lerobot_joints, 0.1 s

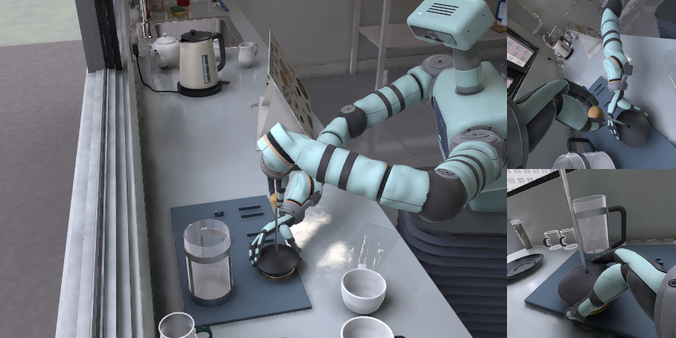R joints 95 -6 -80 46 47 -16 109, 537 345 40, -19 81 -55, 96 27 8, 81, tips 14 -13 101, 18 89 104, 4 91 105. L joints 95 91 -67 85 161 -93 -28, 536 344 213, 0 0 -100, -29 96 0, 23, tips 12 -20 105, 20 -55 105, 6 -57 105. Torso joints 150. Base. Camera 460 1330 889, 11 -85 -52, -99 -11 -2
{"right_j1.pos": 95.0, "right_j2.pos": -6.0, "right_j3.pos": -79.9, "right_j4.pos": 45.7, "right_j5.pos": 46.5, "right_j6.pos": -16.4, "right_j7.pos": 108.7, "right_grip.pos": 100, "right_thumb_x.pos": 14.0, "right_thumb_y.pos": -13.0, "right_thumb_z.pos": 101.2, "right_index_x.pos": 18.2, "right_index_y.pos": 89.0, "right_index_z.pos": 104.2, "right_middle_x.pos": 3.7, "right_middle_y.pos": 90.5, "right_middle_z.pos": 104.7, "left_j1.pos": 95.1, "left_j2.pos": 90.8, "left_j3.pos": -67.3, "left_j4.pos": 84.8, "left_j5.pos": 160.8, "left_j6.pos": -93.4, "left_j7.pos": -28.2, "left_grip.pos": 29, "left_thumb_x.pos": 12.4, "left_thumb_y.pos": -20.4, "left_thumb_z.pos": 104.5, "left_index_x.pos": 20.0, "left_index_y.pos": -55.3, "left_index_z.pos": 104.6, "left_middle_x.pos": 5.6, "left_middle_y.pos": -56.7, "left_middle_z.pos": 105.3, "t1.pos": 150.0, "forward.pos": 0.0, "left.pos": 0.0, "turn_left.pos": 0.0}

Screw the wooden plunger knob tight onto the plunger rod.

{"right_j1.pos": 95.1, "right_j2.pos": -6.1, "right_j3.pos": -80.1, "right_j4.pos": 45.6, "right_j5.pos": 46.9, "right_j6.pos": -16.5, "right_j7.pos": 108.7, "right_grip.pos": 93, "right_thumb_x.pos": 13.1, "right_thumb_y.pos": -9.9, "right_thumb_z.pos": 102.1, "right_index_x.pos": 15.9, "right_index_y.pos": 84.0, "right_index_z.pos": 105.4, "right_middle_x.pos": 4.8, "right_middle_y.pos": 84.9, "right_middle_z.pos": 105.5, "left_j1.pos": 94.9, "left_j2.pos": 95.7, "left_j3.pos": -67.7, "left_j4.pos": 92.9, "left_j5.pos": 150.2, "left_j6.pos": -80.7, "left_j7.pos": -15.6, "left_grip.pos": 33, "left_thumb_x.pos": 12.9, "left_thumb_y.pos": -18.9, "left_thumb_z.pos": 104.5, "left_index_x.pos": 20.0, "left_index_y.pos": -57.6, "left_index_z.pos": 104.6, "left_middle_x.pos": 5.6, "left_middle_y.pos": -59.7, "left_middle_z.pos": 105.3, "t1.pos": 149.9, "forward.pos": 0.0, "left.pos": 0.0, "turn_left.pos": 0.0}
